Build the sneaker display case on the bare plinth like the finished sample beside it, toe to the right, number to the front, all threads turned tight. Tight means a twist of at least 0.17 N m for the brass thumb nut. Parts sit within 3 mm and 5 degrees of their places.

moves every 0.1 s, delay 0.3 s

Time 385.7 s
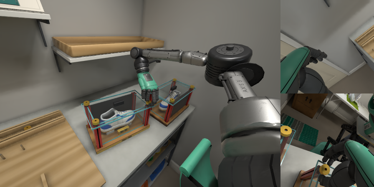C531 R518584365501600500550500413028t515525624i524568625m506568626r490541566l478539560e562526331 L358523230500600501566501425096t515512623i521394624m504394625r487393622l472396602e393540163 E458526

R500500500
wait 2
R500500499
hold
Rt500502500i500498500m500497500
Rt500505500i500496500m500494500
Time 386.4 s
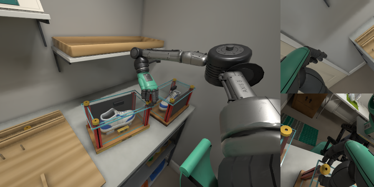C531 R518585365501600500549500413028t515525624i524568625m506568626r490541566l478539560e562526331 L358523230500600501566501425096t515512623i521394624m504394625r487393622l472396602e393540163 E458526

R500500499500501500500i500496500
Rt500504500i500496500m500494499
R500499499500502500500t500499500i500496500m500499499
R500499500500506500500i500496500
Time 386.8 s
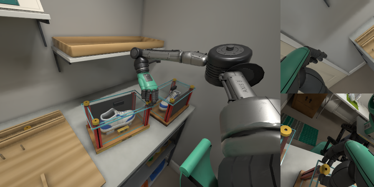C531 R518585365501600500549500413023t515528624i524566625m506565626r490541566l478539560e562526331 L358523230500600501566501425096t515512623i521394624m504394625r487393622l472396602e393540163 E458526

R499500500500513500500i500496500
R499500500501529500500i500495500
R500500500501544500500t500505499i499499499m500498499
R500500500500554501500t501510498i499496499m500496499r500500498l501501498
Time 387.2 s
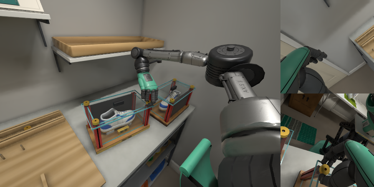C531 R518585365501600500544500410021t515527624i524562625m506564625r490541566l478539560e563526331 L358523230500600501566501425096t515512623i521394624m504394625r487393622l472396602e393540163 E458526

R499500500500556501500t501513497i498495498m500494498r500500497
R499500500500556501500t501513497i499493498m500493498l501501497
R499500500500556501500t501513496r500500497
R499500500500557501500r500500497l500500498
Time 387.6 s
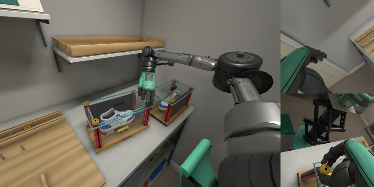C531 R518585365501600500485501401018t515530624i524561625m506563625r490541565l479539559e570530330 L358523230500600501566501425096t515512623i521394624m504394625r487393622l472396602e393540163 E458526

R499500500500557501500l500500498
R499500501500556501500r500500497l500500498
R498500501500556501500t501514496i498493497l500501498
R498500501500556500500t501516495i498492497m499493497r500501497l500501498
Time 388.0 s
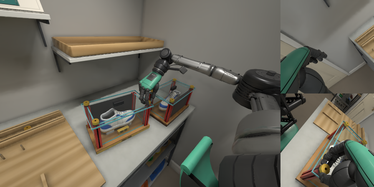C531 R517585365501600500420501440017t515530624i525560625m507562625r490541561l479540556e587538322 L358523230500600501566501425096t515512623i521394624m504394625r487393622l472396602e393540163 E458526

R499500501500557500500t501519494i498491497m499492496l500501498
R499500502500557501500t502520493m499492496r500501498l500501498e514518478
R499500502500556501500r500501498l500501498
R499499502500556501500
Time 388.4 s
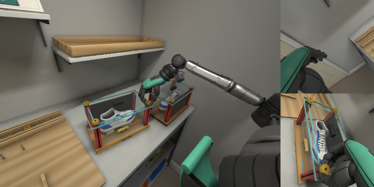C531 R517585365501600500401501513016t515530624i524560625m506562625r490541559l478541553e600550310 L358522230500600501566501425096t515512623i521394624m504394625r487393622l472396602e393540163 E458526

R499500502500556500500
R499500502500557500500e488486518
R499500502500557499500
R499499502500557499500
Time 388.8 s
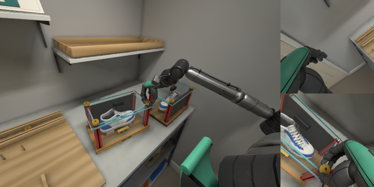C531 R517585365500600499438500578016t515530624i524560625m506561624r490542556l478542551e604555304 L358523230500600501566501425096t515512623i521394624m504394625r487393622l472396602e393540163 E458526

R500499502500557499500
R500500502500557499500
R500500502500557499500e455468534 Le499500500
R500500501499557499500
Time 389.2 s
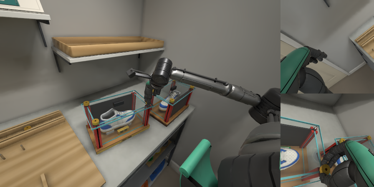C531 R517585365499600500510500599016t514530624i524559625m505561624r490542556l478542551e598547312 L358523230500600501566501425096t515512623i521394624m504394625r487393622l472396602e393540163 E458526

R501499501499557499500e453472523
R500500501499557499500e454468517
R501499501499554499500e461467510
R501498501499536499500
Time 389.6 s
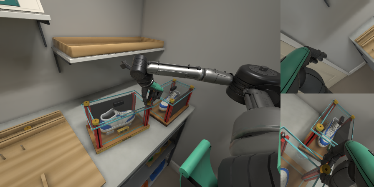C531 R517585366498600501577500564015t513530624i524559625m505562624r490542556l478542551e582536325 L358523230500600501566501425096t515512623i521394624m504394625r487393622l472396602e393541163 E458526

R500499500499516499500
R500499500
hold
hold
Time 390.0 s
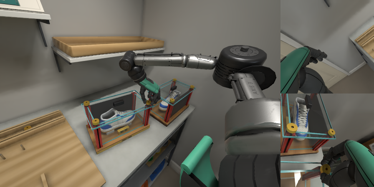C531 R518585366500600502600500509015t513531623i524559625m505563624r490542556l478542551e569526329 L358523230500600501566501425096t515512623i521394624m504394625r487393622l472396602e393540163 E458526

R500499500499498499500t503510498i499496499m500495499
R501498500499495499500t499500500i500499500m500499500
R501498500499489499500t500499500i500501500m500501500
R500498500499482499500t500499500i500501500m500502500e509498496
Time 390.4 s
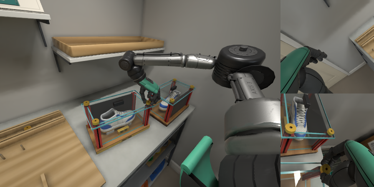C531 R517585366500600502600500508015t513531623i524559625m505563624r490542556l478542551e568525330 L358523230500600501566501425096t515512623i521394624m504394625r487393622l472396602e393540163 E458526

R500497500499467500500t500499500i500503500m500503500
R500498500500454500500t500498500i500503500m500503500
R500499499500446500500t500497499i500503499
R500500499500445499500t500497499m500501499
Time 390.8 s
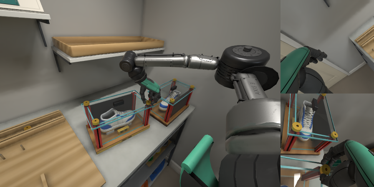C531 R517584366501600501596499527020t513528624i525561625m505565625r490542556l478542551e570525329 L358523230500600501566501425096t515512623i521394624m504394625r487393622l472396602e393540163 E458526

R500500500500445499500i500501500
R500500500500445499500t501500501i500504501m501500500r500499504l501498502
R500500500500445500500m501501501l501498503e539543467
R501500499500444500500t502501501i499503500r500497505l501498506
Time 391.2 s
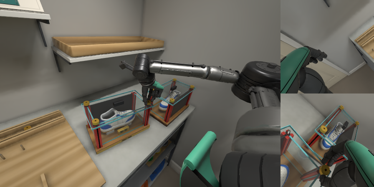C531 R517584366500600500554500584025t513525623i524564624m505567624r490542556l478542551e584533323 L358523230500600501566501425096t515512623i521394624m504394625r487393622l472396602e393540163 E458526

R501500499500444500500r500499505l500499505
R501501499500445500500
R500501500500445500500r500501503
R500501500499445500500r500500502l500500502
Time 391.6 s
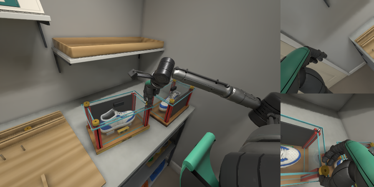C531 R517585366501600500480500598027t514525624i524567625m506568625r490540561l479540555e599550311 L358523230500600501566501425096t515512623i521394624m504394625r487393622l472396602e393541163 E458526

R500500500499444501500e497498505
R500499500499444501500 Le500498499
R500500500499444500500r500500501
R500499500499444500500
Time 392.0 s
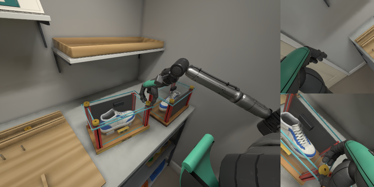C531 R517585365502600500418501558027t515526624i524568625m506568625r491540565l479539558e603556305 L358523230500600501566501425096t515512623i521394624m504394625r487393622l472396602e393541163 E458526

R501500499499444500500
R501499499500444500500
R500500499500444500500
R500500500500445500500
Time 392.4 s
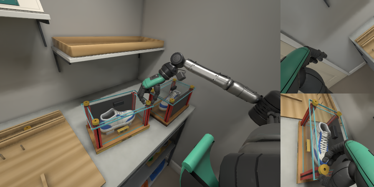C531 R517584365501600500401501484027t515526624i524568625m506568625r491540566l479539559e598549312 L358523230500600501566501425096t515512623i521394624m504394625r487393622l472396602e393540162 E458526

R500500500500445499500e456476526
R500499500500444499500
R500500500500444499500
R501502500500444499500e465488512
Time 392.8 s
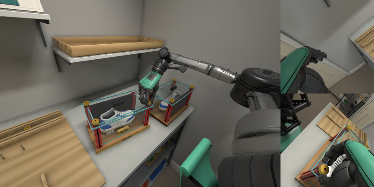C531 R517584365500600500439500420027t515526624i524568625m506568625r491540566l479539559e585538323 L358523230500600501566501425096t515512623i521394624m504394625r487393622l472396602e393540162 E458526

R501502500500445499500e469487509
R501501500500448499500e474480504
R501501500500466499500
R501500500501485499500
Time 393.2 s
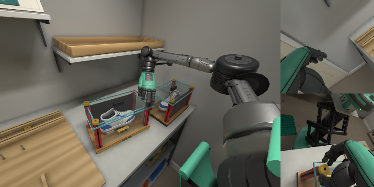C531 R518585365500600500512500401027t515526624i524568625m506568625r491540566l479539559e569532330 L358523230500600501566501425096t515512623i521394624m504394625r487393622l472396602e393540162 E458526

hold
hold
hold
R500499501500501500500t500505500i500496500m500495500
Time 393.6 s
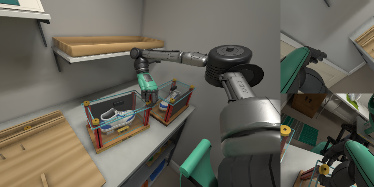C531 R518585365501600500550500413027t515526624i524568625m506568625r491540566l479539559e563526332 L358523230500600501566501425096t515512623i521394624m504394625r487393622l472396602e394540162 E458526

R500499502
R500500501499501500500i500496500m500495500
R501500500499502500500t500501500i500496500
R501500500500506500500t500499500i500496500m500500499
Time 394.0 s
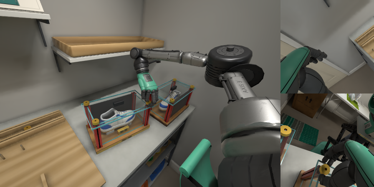C531 R518585365501600501549500413024t515528624i524566625m506566625r491540566l479539559e563526331 L358523230500600501566501425096t515512623i521394624m504394625r487393622l472396602e393540162 E458526

R500500500500513500500i500496500
R500500500500529500500i500495500
R500500500500545500500t501508498i499498499m500496499r500500499
R500500500501554501500t501513497i499496498m500493498r500500497l501500497
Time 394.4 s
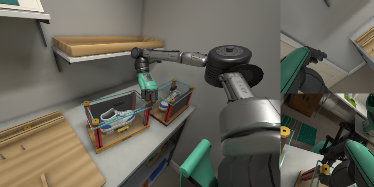C531 R518585365501600500544499410020t515528624i524562625m506564625r491540566l479539559e563527332 L358523230500600501566501425096t515512623i521394624m504394625r487393622l472396602e393540162 E458526

R499500500501556501500t501514497i499496498m500492498
R499500500500556501500t501513496i499493497m499492497r500500497
R499500500500556500500t501513496m499491497r500500497l501500498
R499500501500556500500l500500498
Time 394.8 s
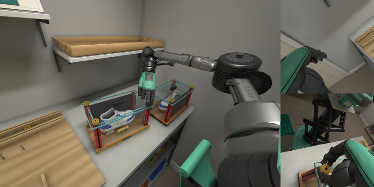C531 R518585365501600500485501401017t515531624i524561625m506564625r491540564l479539558e570530330 L358523230500600501566501425096t515512623i521394624m504394625r487393622l472396602e393540162 E458526

R498500501500556501500t500513496i498493498r500500497l500500498
R498500501500557501500t500516495i498492498m500491497r499500497l500500498
R498500502501557501500t500518494i498491497l500501498
R498500502501556500500t500519493m500491496r500501498l500501498
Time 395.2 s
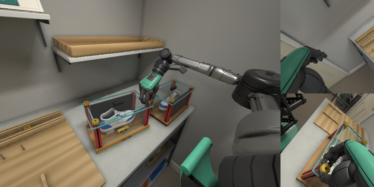C531 R518585365502600500420501440016t516531624i524561625m506563625r491540561l479539555e586538323 L358523230500600501566501425096t515512623i521394624m504394625r487393622l472396602e393540162 E458526

R498500502501556500500r500501498l500501498e520523473
R499500503500556500500t499520493i498491497
R499500503500557501500
R499500503501557500500m500492497r500501499l500501499e502502496
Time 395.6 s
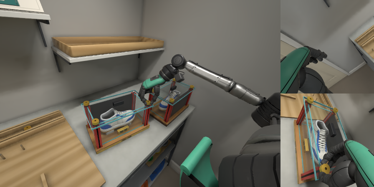C531 R517585365501600499401501513016t516531624i524560625m506562625r490540558l479540553e600550310 L358522230500600501566501425096t515512623i521394624m504394625r487393622l472396602e393540162 E458526

R499500503501557499500
R500500504501556499500
R500500504501556499500i498493498r499502499
R501500504500557499500
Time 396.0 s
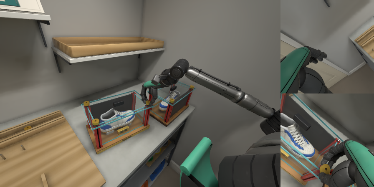C531 R517585365500600499438501579015t515530624i524559624m506562625r490541557l478541551e604554304 L358523230500600501566501425096t515512623i521394624m504394625r487393622l472396602e393540162 E458526

R501500504500557499500
R501500503500557499500
R501500503500557498500e454470533
R502500502500558498500e453470529 Le499502501
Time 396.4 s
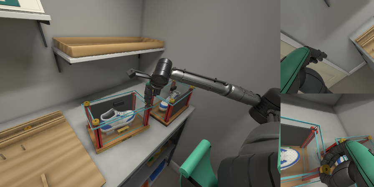C531 R517586366499600499510501599016t514530624i524559625m506562625r490543556l478542551e598547313 L358523230500600501566501425096t515512623i521394624m504394625r487393622l472396602e393540162 E458526

R502500502500557498500e454472523
R502500501499557498500t505521493i499494498e457469516
R502499501499553498500e461468510
R502499500500536498500
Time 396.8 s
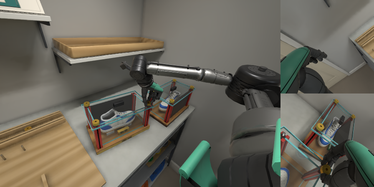C531 R517586366498600501577501563015t512530624i524558625m506562625r490543556l478542551e582536325 L358523230500600501566501425096t515512623i521394624m504394625r487393622l472396602e393540162 E458526

Rm500489495
R501499501499503499500
Rt505518494i498495498m500491496
Rt505520493i498494497m500490495
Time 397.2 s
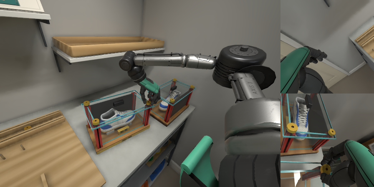C531 R518585366500600501600500509015t513531624i524559625m506563625r490543556l478542551e569525329 L358523230500600501566501425096t515512623i521394624m504394625r487393622l472396602e393540162 E458526

hold
R501499500500499499500t502511497i499496499m500495498
R501499500500497499500t499500500i500499500m500500501
R501498500500492500500t500499500i500501500m500501500
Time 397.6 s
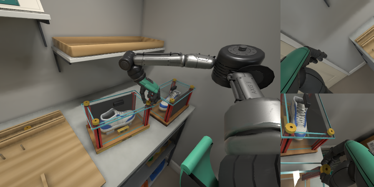C531 R517585366500600501600500508016t513531624i524559625m506563625r490543556l478542551e568525330 L358523230500600501566501425096t515512623i521394624m504394625r487393622l472396602e393540163 E458526

R501498500500486500500t500498500i500501500m500501500
R501497500500475500500t500498500i500502500m500502500e513501495
R501497500500460499500t500498500i500503500m500503500
R500498500500449500500t500497500i500504500m500503500
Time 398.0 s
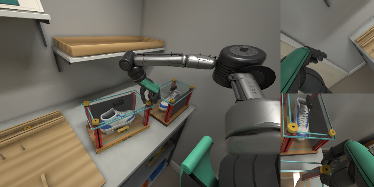C531 R518585366500600501599500515019t513529624i524560625m506565625r490543556l478542551e568525329 L358523230500600501566501425096t515512623i521394624m504394625r487393622l472396602e393540162 E458526

R500500499500445500500
R500500500500445500500t499498499
R500500500500445500500t500500499i500503500r500499502l500499501
R500500500500444500500t501501500r500499504l500499504
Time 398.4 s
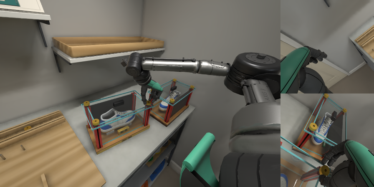C531 R517585366500600500575500566026t513525624i524564625m506567625r490543556l478542551e578529326 L358523230500600501566501425096t515512623i521394624m504394625r487393622l472396602e393540162 E458526

R500500499501444500500i500503501l500499503e535540466
R500500499501444500500
R501500500500445500500t501501500i500501500r500500502l500500502
R500500500500445500500t501500500r500500503l500500502e511519481
